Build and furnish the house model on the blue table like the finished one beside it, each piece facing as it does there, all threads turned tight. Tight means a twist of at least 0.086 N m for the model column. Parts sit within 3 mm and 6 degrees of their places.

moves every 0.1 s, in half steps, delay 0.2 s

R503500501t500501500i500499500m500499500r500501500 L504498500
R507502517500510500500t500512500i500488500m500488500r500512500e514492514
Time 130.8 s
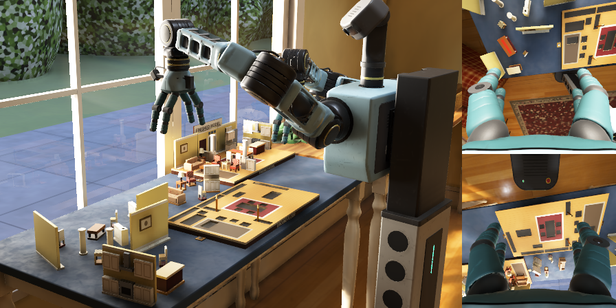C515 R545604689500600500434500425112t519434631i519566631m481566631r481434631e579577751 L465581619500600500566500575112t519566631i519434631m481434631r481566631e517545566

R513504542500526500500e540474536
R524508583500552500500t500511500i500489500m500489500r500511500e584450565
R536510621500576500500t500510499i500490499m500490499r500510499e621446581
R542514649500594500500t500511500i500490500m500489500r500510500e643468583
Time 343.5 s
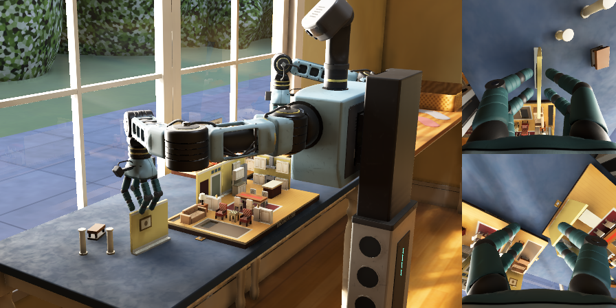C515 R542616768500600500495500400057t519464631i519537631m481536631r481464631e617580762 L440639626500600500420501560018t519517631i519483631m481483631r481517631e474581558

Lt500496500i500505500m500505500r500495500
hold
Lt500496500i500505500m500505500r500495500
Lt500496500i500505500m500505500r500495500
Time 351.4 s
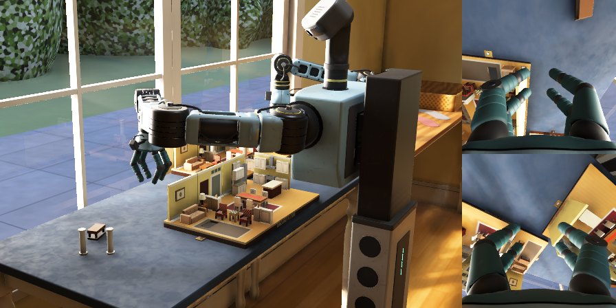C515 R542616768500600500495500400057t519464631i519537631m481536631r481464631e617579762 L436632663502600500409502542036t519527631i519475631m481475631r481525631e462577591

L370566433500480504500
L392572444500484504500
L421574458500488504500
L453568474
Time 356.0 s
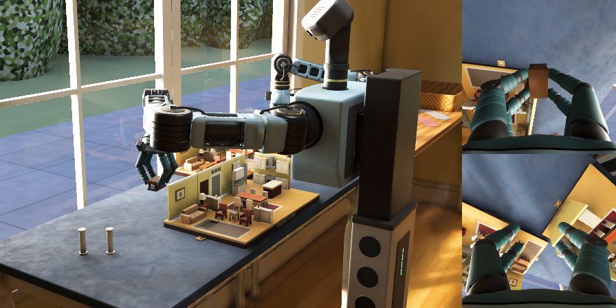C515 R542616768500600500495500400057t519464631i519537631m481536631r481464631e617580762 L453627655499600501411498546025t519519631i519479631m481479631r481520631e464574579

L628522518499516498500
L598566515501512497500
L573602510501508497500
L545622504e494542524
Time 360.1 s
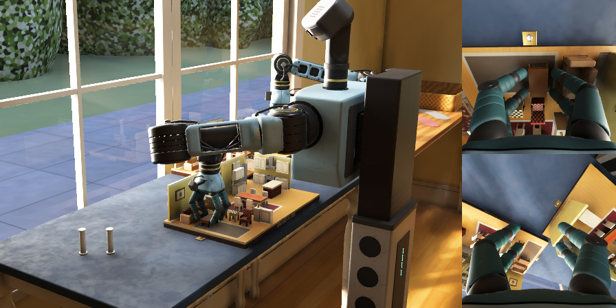C515 R542616768500600500495500400057t519464631i519537631m481536631r481464631e617579762 L483656660500600500417500556035t519526631i519474631m481474631r481526631e463585587

L397434453500450500500m500501500
L368458439500436500500t500497499i500506499m500506499r500494499
L355476433500430500500t500498500i500502500m500502500r500498500e521490434
L349488429500426500500t500496500i500506499m500506499r500494499e519494449
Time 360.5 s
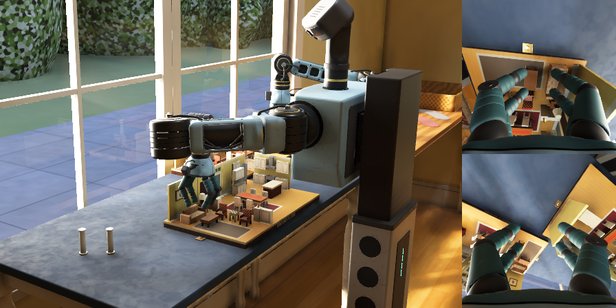C515 R543616768500600500495500400057t519464631i519537631m481536631r481464631e617579762 L471644655500600500408500538035t519526631i519475631m481474631r481526631e465580577

L347492430498424501500t500501500i500499500m500500501r500501500e516494464
L347494430499424503500t500500501m500499500e510498481
L347494430499424503500i500498501r500502501e502498495
L347494430499426503500e497498508
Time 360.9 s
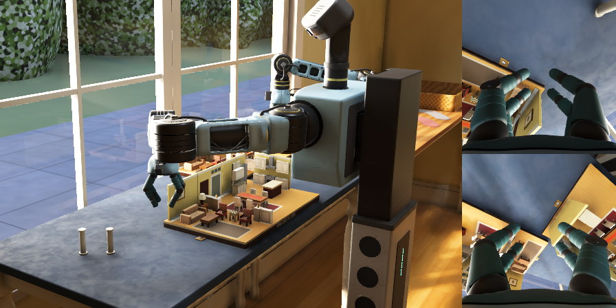C515 R542616768500600500495500400057t519464631i519537631m481536631r481464631e617579762 L447641643501600500400501497029t519523631i519478630m481478631r481522630e468580570

L347494430499426503500
L350496431499428503500
L357502434499430503500
L376512444499438503500
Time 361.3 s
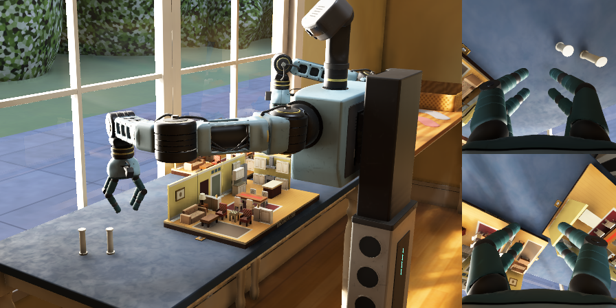C515 R542616768500600500495500400057t519464631i519537631m481536631r481464631e617579762 L421640632501600500410501456031t519523632i519476631m481477631r481524631e467579572

L402522453499450503500
L436532470497468503500
L465536484497482503500
L487528494
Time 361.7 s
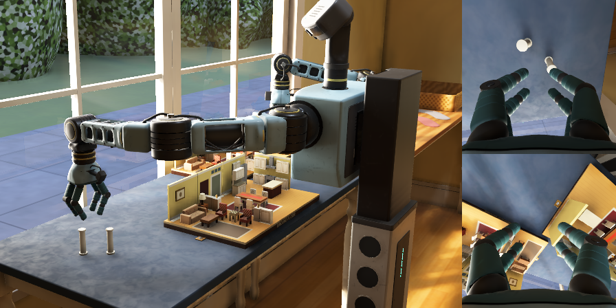C515 R542616768500600500495500400057t519464631i519537631m481536631r481464631e617579762 L401642623502600501430502429031t519523632i519477631m481477631r481524631e464581581

hold
hold
L502500499501500502500
hold
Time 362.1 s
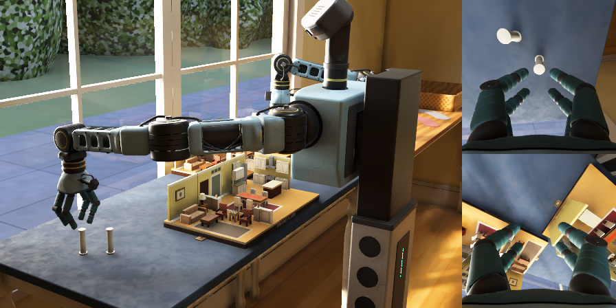C515 R542616768500600500495500400057t519464631i519537631m481536631r481464631e617579762 L398647622501600500434500425031t519523632i519477631m481477631r481524631e463583583

hold
hold
L500518500
L500536500
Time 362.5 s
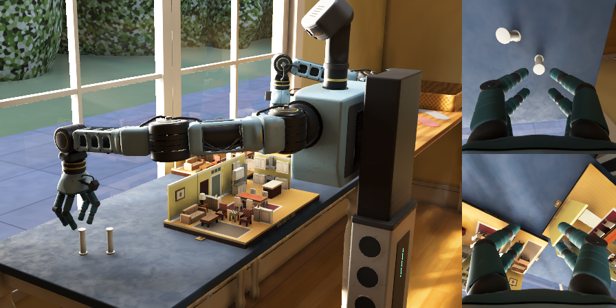C515 R542616768500600500495500400057t519464631i519537631m481536631r481464631e617579762 L398647622500600500434500425031t519523632i519477631m481477631r481524631e463583582

L500546500
L502542499
L502526499
hold
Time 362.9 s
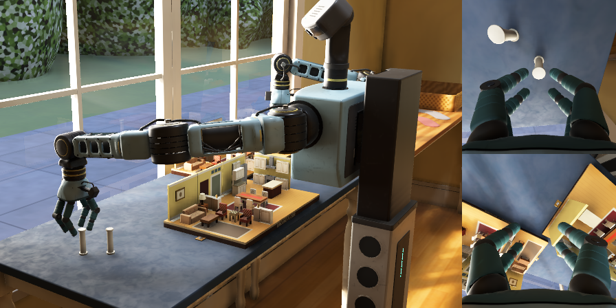C515 R542616768500600500495500400057t519464631i519537631m481536631r481464631e617579762 L398653622500600500434500425031t519523632i519477631m481477631r481524631e463585584

hold
Lt500493500i500507500m500505501r500493500
Lt500488500i500512500m500511501r500488500
Lt500493499m500512500
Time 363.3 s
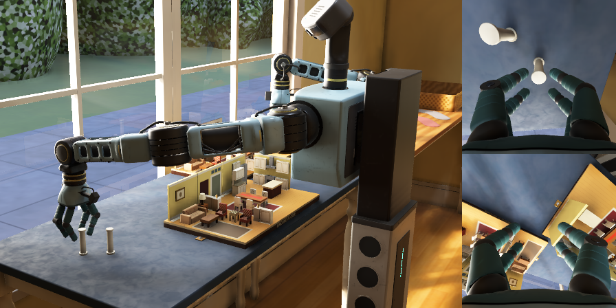C515 R542616768500600500495500400057t519464631i519537631m481536631r481464631e617579762 L398655622500600500434500425029t519522632i519477631m481477631r481523631e463586584

Lt500493500i500506500m500506500r500494500
Lt500497499i500503499m500503499r500497499
Lt500492497i500508496m500507496r500493496
Lt500489495i500515493m500513494r500487494
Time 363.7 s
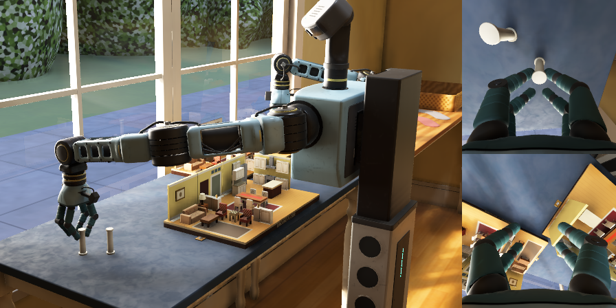C515 R542616768500600500495500400057t519464631i519537631m481536631r481464631e617579762 L398655622500600500434500425013t519514632i519486632m481487631r481513631e463586584

hold
Li500516493m500509496r500491496
hold
Li500517493
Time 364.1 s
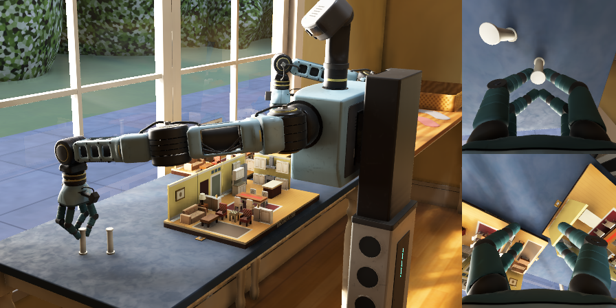C515 R542616768500600500495500400057t519464631i519537631m481536631r481464631e617579762 L398655622500600500434500425010t519512631i519486631m481494628r481506628e463586584

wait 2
L502480499
L502456499
L509418505
L520390512
L545376532500502500500
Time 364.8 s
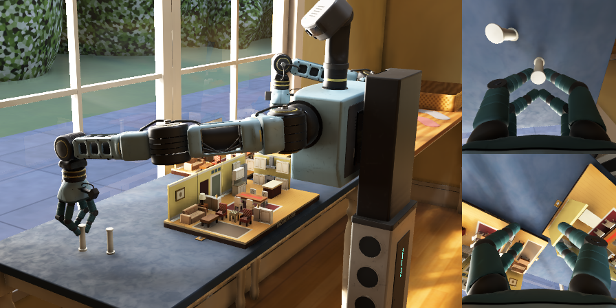C515 R542616768500600500495500400057t519464631i519537631m481536631r481464631e617579762 L398649622500600500434500425010t519512631i519486631m481494628r481506628e463584583

L571380553500504500500
L600404577501506497500e506462483
L619430593501508497500e503470492
L631452601501508497500
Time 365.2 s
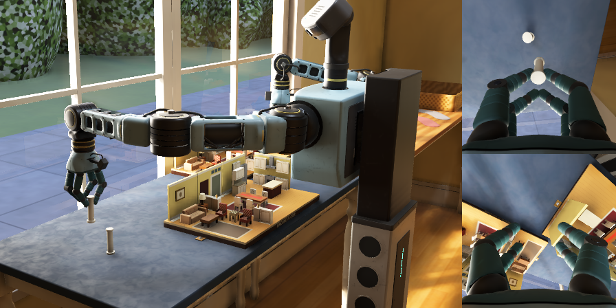C515 R542616768500600500495500400057t519464631i519537631m481536631r481464631e617579762 L407630630499600500433500426010t519512631i519486631m481494628r481506628e465577578

L637464605501508497500
L639470606501508497500
L639472606500508496500
L639472606500510496500
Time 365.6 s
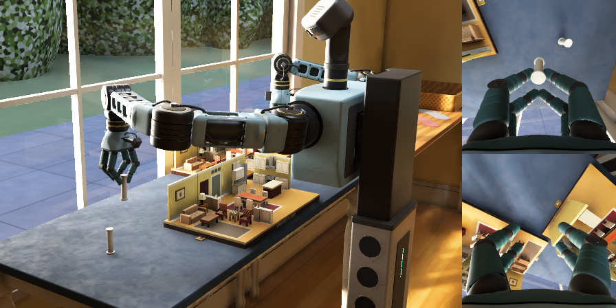C515 R542616768500600500495500400057t519464631i519537631m481536631r481464631e617579762 L428623647499600500429500429010t519512631i519486631m481494628r481506628e465573579

L640472608502510495500e490480566
L640472608503508497500e492478577
L639474606503508497500e495476590
L639476606501508497500e500478601
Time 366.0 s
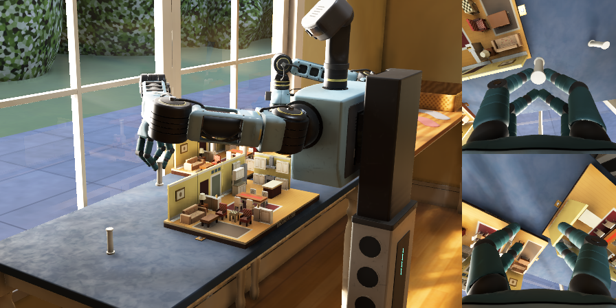C515 R542616768500600500495500400057t519464631i519537631m481536631r481464631e617579762 L451618665501600501426501433010t519512631i519486631m481494628r481506628e463570589

L639484606501508497500e506478607
L630502599503508497500e511490608
L617528589503508497500
L589560566
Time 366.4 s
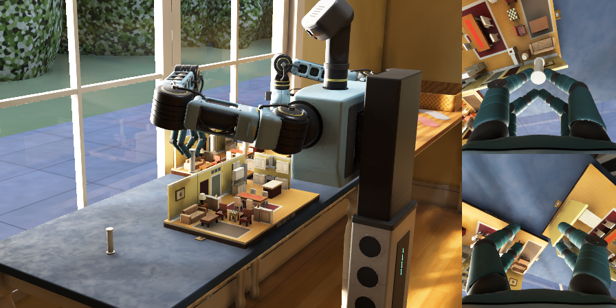C515 R542616768500600500495500400057t519464631i519537631m481536631r481464631e617579762 L473615682501600501423501436010t519512631i519486631m481494628r481506628e463567606

L561586545
L534592521
L516584509
L507560501
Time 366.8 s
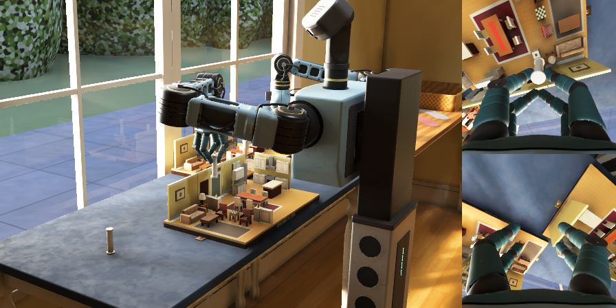C515 R543616768500600500495500400057t519464631i519537631m481536631r481464631e617579762 L485627691502600501422502438010t519512631i519486631m481494628r481506628e465571616

L504540499
L501522497
hold
hold
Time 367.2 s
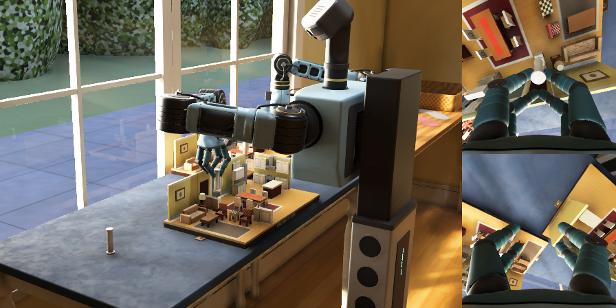C515 R542616768500600500495500400057t519464631i519537631m481536631r481464631e617579762 L486635692502600501422503438010t519512631i519486631m481494628r481506628e465575617

L499502498
hold
L501500497
hold
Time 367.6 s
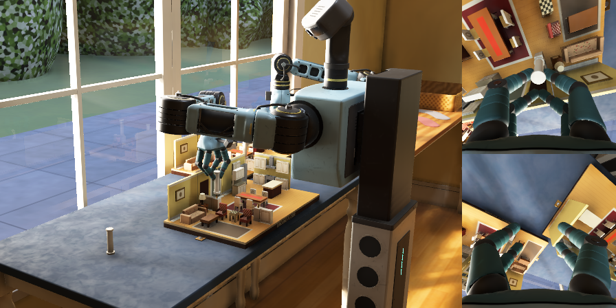C515 R543616768500600500495500400057t519464631i519537631m481536631r481464631e617579762 L485636692502600502422503438010t519512631i519486631m481494628r481506628e464575617

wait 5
L500498496
hold
hold
hold
hold
L499502498
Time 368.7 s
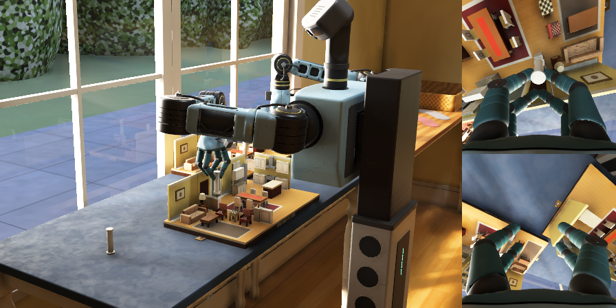C515 R542616768500600500495500400057t519464631i519537631m481536631r481464631e617579762 L485636692502600502422503438010t519512631i519486631m481494628r481506628e464575617

L501504497
L501508497
L501510497
L501512497
L501512497
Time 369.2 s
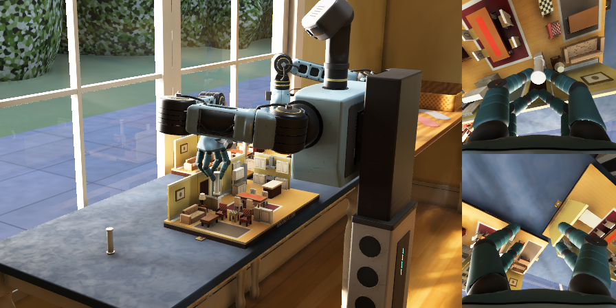C515 R543616768500600500495500400057t519464631i519537631m481536631r481464631e617579762 L485637692502600502422503438010t519512631i519486631m481494628r481506628e464576617

hold
L500504496
Lt500491497i500517492
L501498497
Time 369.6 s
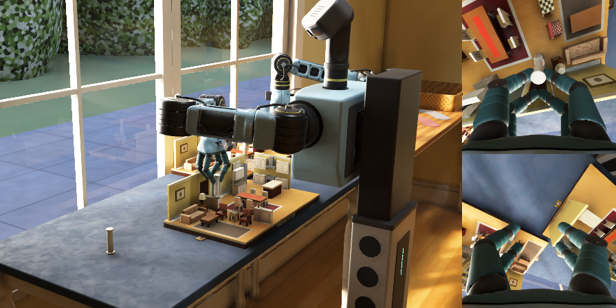C515 R542616768500600500495500400057t519464631i519537631m481536631r481464631e617579762 L485639692502600502422503438010t519512631i519486631m481494628r481506628e464576617

hold
hold
L500498496
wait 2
L503498497500518500500
L504498500500538500500
L510498503500570500500
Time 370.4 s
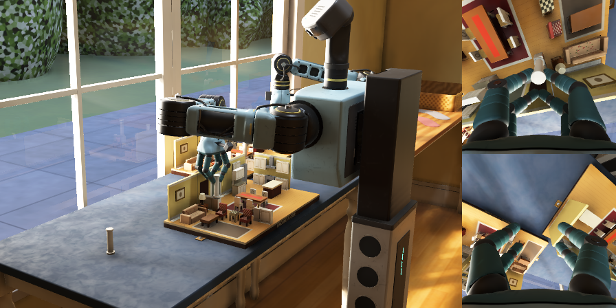C515 R543616768500600500495500400057t519464631i519537631m481536631r481464631e617579762 L485639692502600502422503438010t519512631i519486631m481494628r481506628e464576617

L514498503500598500500
L520498503500624500500
L523498499500642500500
L524498495500652500500
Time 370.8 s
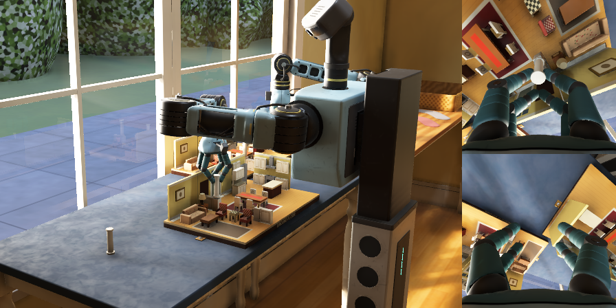C515 R543616768500600500495500400057t519464631i519537631m481536631r481464631e617579762 L487639693503600501404503474010t519512631i519486631m481494628r481506628e465577619

L523498488500654500500
L522498485500656500500
L518498480500656500500
L514498477500656500500
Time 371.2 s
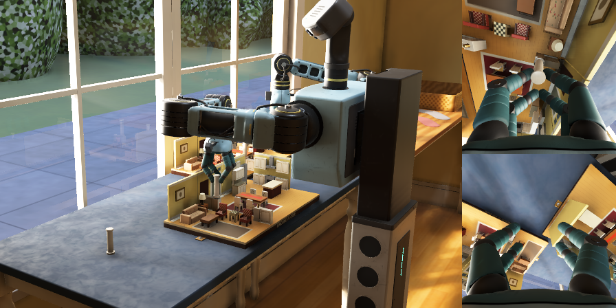C515 R543616768500600500495500400057t519464631i519537631m481536631r481464631e617579762 L491639692502600498417503555010t519512631i519486631m481494628r481506628e465578620

L509498473500656500500
L502498473500656500500e496492484
Re498500501 L498498473500656500500
L491498473500656500500
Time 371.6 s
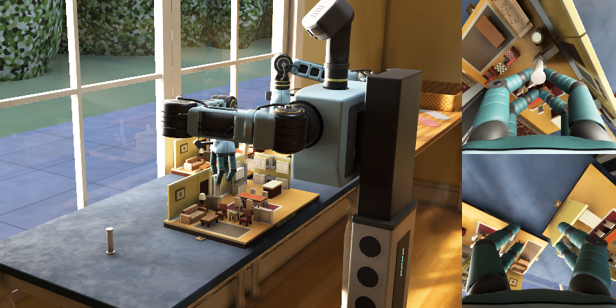C515 R543616768500600500495500400057t519464631i519537631m481536631r481464631e617579762 L493639689500600497490503599010t519512631i519486631m481494628r481506628e465578619

L486498475500656500500
L483500479500656500500
L479498485500656500500
L477498490500656500500
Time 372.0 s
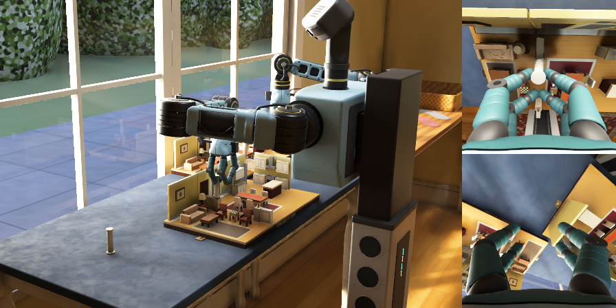C515 R543616768500600500495500400057t519464631i519537631m481536631r481464631e617579762 L492639685498600498571502570010t519512631i519486631m481494628r481506628e464577615

L476498494500656500500
L476498499501654502500
L476498505501654502500
L478498511500654500500
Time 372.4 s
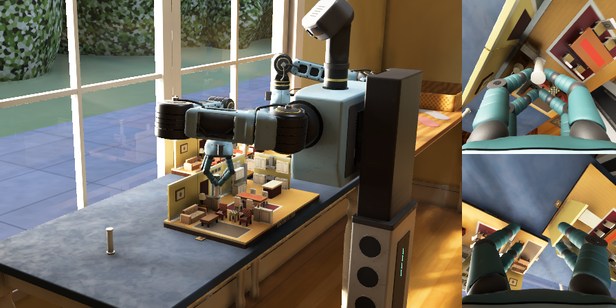C515 R542616768500600500495500400057t519464631i519537631m481536631r481464631e617579762 L488639683498600500599502489010t519512631i519486631m481494628r481506628e463577611

L482498514500654500500
L487498516500646500500
L491500516502632499500
L497498514502606499500
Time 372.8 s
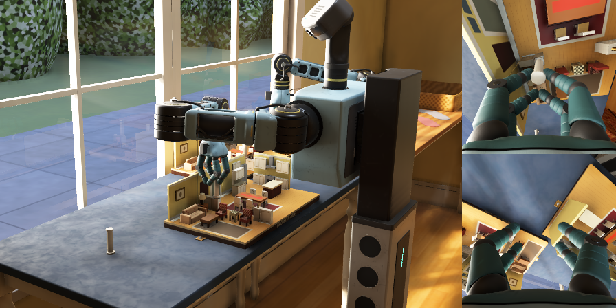C515 R542616768500600500495500400057t519464631i519537631m481536631r481464631e617579762 L485639685499600502555502417010t519512631i519486631m481494628r481506628e463578611

L499498509500580500500
L500498504501548502500
hold
hold
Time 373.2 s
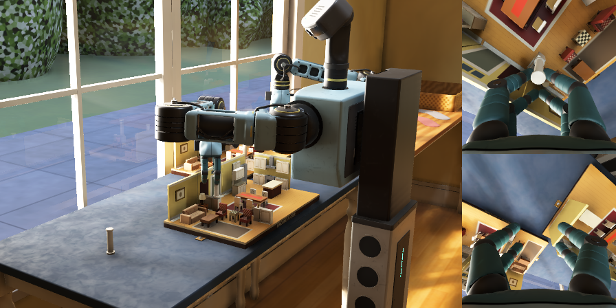C515 R542616768500600500495500400057t519464631i519537631m481536631r481464631e617579762 L484639688500600503499503400010t519512631i519486631m481494628r481506628e463579613

hold
hold
L502498495500484500500t500494498i500512495m500505498r500495498
L503498490500464500500t500498499i500504498m500502499r500498499e499496498
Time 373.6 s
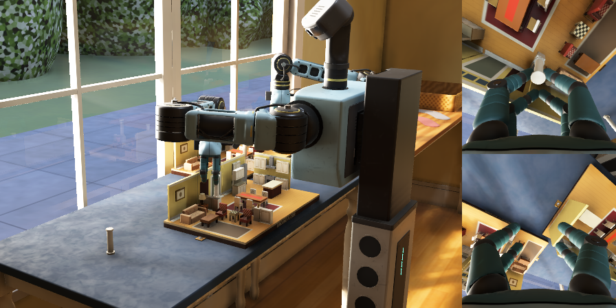C515 R543616768500600500495500400057t519464631i519537631m481536631r481464631e617579762 L484639688500600503493503400010t519512631i519486631m481494628r481506628e463579613

Re496500501 L503498486500432500500t500501500i500499500m500499500r500501500e499492492
L506500483502406499500t500503500i500497500m500497500r500503500e498492490
L510500481502380499500t500505500i500495500m500495500r500505500
L513500480502364499500t500507500i500493500m500491502r500509502
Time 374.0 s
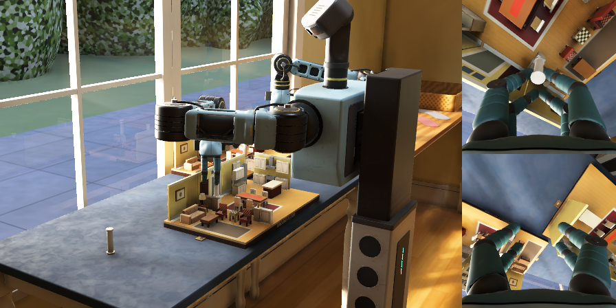C515 R542616768500600500495500400057t519464631i519537631m481536631r481464631e617579762 L484639687499600503517503401013t519513631i519485631m481493628r481507628e463578612

L516498481500356500500t500505500i500496500m500491502r500510502
L519498484500352500500i500499500m500492502r500508502
L523498488500350500500r500506502
L526500494500350500500m500497501
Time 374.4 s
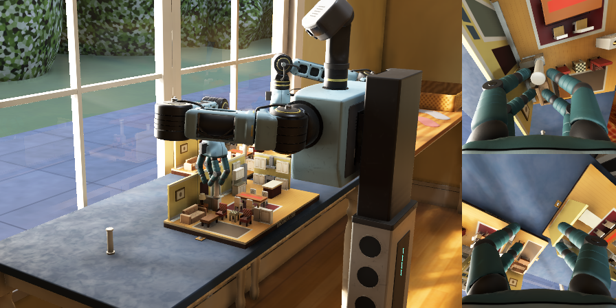C515 R542616768500600500495500400057t519464631i519537631m481536631r481464631e617579762 L486639684497600502580503440025t519520631i519479631m481485630r481515630e463578611

L526500500500350500500m500498501e504498522
Re498500501 L524500506500350500500e505496524
L522500511502350499500e505498524
Re496508501 L519500514502350499500m500499500e507500523
